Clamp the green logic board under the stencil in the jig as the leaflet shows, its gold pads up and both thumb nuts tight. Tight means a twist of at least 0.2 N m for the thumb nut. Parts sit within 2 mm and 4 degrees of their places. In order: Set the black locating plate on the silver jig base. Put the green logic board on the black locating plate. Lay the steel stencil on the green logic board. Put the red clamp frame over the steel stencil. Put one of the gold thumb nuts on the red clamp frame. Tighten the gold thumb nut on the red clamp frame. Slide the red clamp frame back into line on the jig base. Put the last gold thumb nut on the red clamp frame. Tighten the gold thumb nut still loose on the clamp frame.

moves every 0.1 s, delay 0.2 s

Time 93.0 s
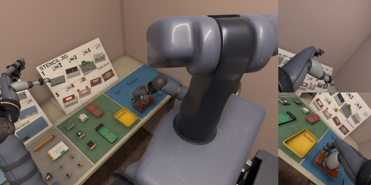C544 R498695426500600499421500562018t515531624i524564625m506563626r490541557l478541552e591662385 L409597375549509587582529450096t515512623i521394624m504394625r487393622l472396602e436662280

R499500500500551499500
R499499500500546499500t501509498i500497499m500495498e450514483
R499499499501529499500t501514497i499495499m500494498
R499499500501511499500t502516496i499494498m500493497
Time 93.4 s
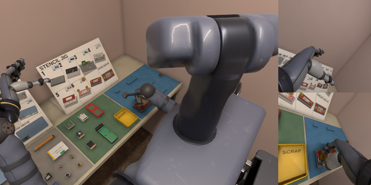C544 R498695426499600499489501599019t515530624i523564625m506563625r490543556l478542551e570675368 L408597375549509587582529450096t515512623i521394624m504394625r487393622l472396602e436662280

R500499500t503515496m500492497
Rt503513497i499495499
Rt502509497i499496499m500494498
R500500500500498500500t500504499i500498499m500498499
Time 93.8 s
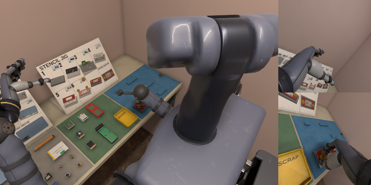C544 R497695426500600500507500600018t515531624i523564625m506562625r490543556l478542551e562677366 L409597375549509587582529450096t515512623i521394624m504394625r487393622l472396602e436662280

R500500500500496500500t499500500i500501500m500501500
R500500500500490500500t499498500i500502500m500502500e513497507
R500500500500482500500t499497500i500503500m500503500
R500501500500469500500t500496500i500504500m500504500
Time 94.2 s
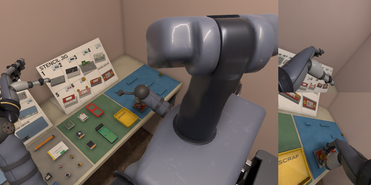C544 R497695426500600500502500600020t514529624i524565625m506564625r490543556l478542551e563677366 L409597375549509587582529450096t515512623i521394624m504394625r487393622l472396602e436662280

R501501500499456500500t500495500i500504500m500507500r500499504l500500502
R501499500499450500500t501496500i500503500m500505500l500499503
R501499500500448501500i500502500r501497504l500499503
R501500500500448501500r500499505l501498505
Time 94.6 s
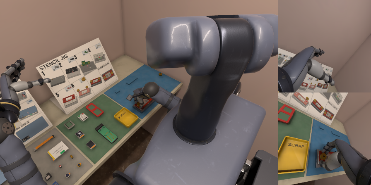C544 R497695426501600500450501587030t514524624i524569625m506570625r490542558l478542552e578672373 L409597375549509586582529450096t515512623i521394624m504394625r487393622l472396602e436662280

R501500501499449501500r500499505
R500499501499449501500i500501500r500500504l500500503
R500499502499449501500l500500502e499468538
R500500502499449501500r500500501
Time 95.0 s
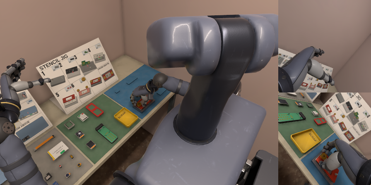C544 R498695426501600500406501534033t515523624i524570625m506571625r490540564l479540557e595655392 L409597375549509587582529450096t515512623i521394624m504394625r487393622l472396602e436662280

R500499501499448501500m501500500r500500501
R500499501500448500500
R499500500500448500500t500503500i500498500m500496500
R499500500499448500500t500505500i500496500m500495500
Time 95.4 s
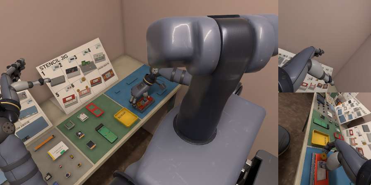C544 R498695427501600500409501458034t515523624i524571625m506571625r490540566l478540559e589645406 L409597375549509587582529450096t515512623i521394624m504394625r487393622l472396602e436662280

R499499500499450500500m500495500
R499499500499466500500t500504500i500497500m500495500
R500499499500485499500t500504500i500497500
R501499499500502499500i500497500m500499499
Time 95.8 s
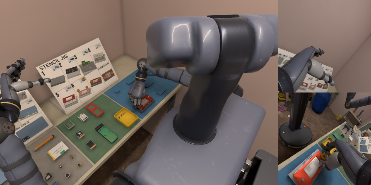C544 R497695427499600500471500404025t515527624i524568625m506566626r490540566l478540559e571645414 L408597375549509587582529450096t515512623i521394624m504394625r487393622l472396602e436662280

R501500500500516500500i500497500m500500499
R501500500500533500500t501504499i500499500m500496499r500500499
R501500500500547500500t501509497i499498499m500493498r500500497l501500498
R501500499500553500500t502512497i499496499m500492498e544502481
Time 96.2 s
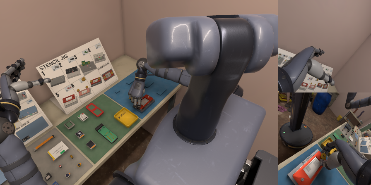C544 R497695427500600500460500408021t515529624i524565625m506565625r490540566l478540559e570645414 L409597375549509587582529450096t515512623i521394624m504394625r487393622l472396602e436662280

R501500499500554500500t502512496r500500497l501500497
R500499499500553501500t502513496i499495499m499492497r500500497e537501478
R500499499500551501500m499491497r500500497l500500498e525515469
R499500499500551500500m499492497r500500497l500500498e512527463
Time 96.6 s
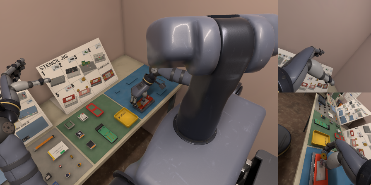C544 R498695427501600500406501465019t515531624i523565625m507564626r490540563l479540556e588646407 L409597375549509586582529450096t515512623i521394624m504394625r487393622l472396602e436662280

R499500499501552500500t502511497r500500497l500501498
R499499499501553500500i500496499m500494498l500501498e487538457
R499499499501554500500t501511497r500501498l500501498
R499499500501555500500r500501498l500501498
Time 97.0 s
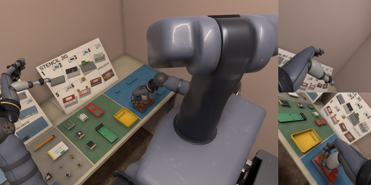C544 R498695426500600500409500541018t515531624i523565625m506563625r490540559l479540554e595655392 L409597375549509586582529450096t515512623i521394624m504394625r487393622l472396602e436662280

R499499500500555500500t501510497i500497499
R498499500500552499500r499501499l500501499
R498499501500548499500t500509498m500495498
R499499500501531499500t500504499i500499500m500498499r500501500
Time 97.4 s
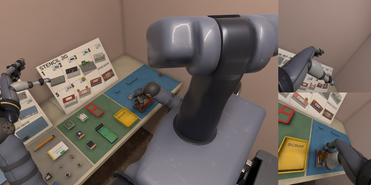C544 R498695426499600499468500595019t515530624i524564625m506563625r490541557l478541552e579672373 L409597375549509587582529450096t515512623i521394624m504394625r487393622l472396602e436662280

Rt500501500i500501500m500501500r501499500l500499500
R500499500500495499500t501499500i500502500m500502500
R500500501500485500500t501498500i500504500m500503500
R500500501500471500500t501497500i500505501m500504500
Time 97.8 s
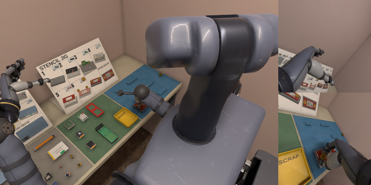C544 R497695426500600500503500600021t514529624i524565625m506564626r491541557l478541551e563677366 L408597375549509587582529450096t515512623i521394624m504394625r487393622l472396602e436662280

R500500500500458500500t500495500i500505501m500506500r500499502l501499503e548483525
R501500500500451500500i500503500r499501505
R502500500499448500500r499500505l501498504
R501500500499448501500r500499504l500499505
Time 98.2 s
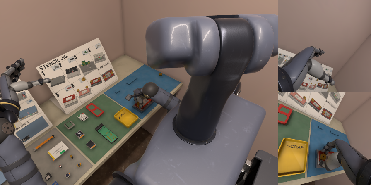C544 R497695426501600500454500589031t515524624i524570626m506570626r491540558l478540553e577673373 L408597375549509587582529450096t515512623i521394624m504394625r487393622l472396602e436662280

R500499500499448501500r500499503
R500499500499448501500e516459543
R501499501499449501500r500500502l500500502
R500500501500449501500e488480530
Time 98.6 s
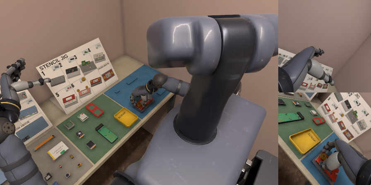C544 R498695426501600500404501528034t515523624i524571625m506571626r490539563l478539558e594656391 L409597375549509587582529450096t515512623i521394624m504394625r487393622l472396602e436662280

R500500502500449501500r500501501
R500499501499449501500r500501501
R499499500499448500500t500502500i500499500m500498500
R499500500499448500500t500505500i500496500m500494500
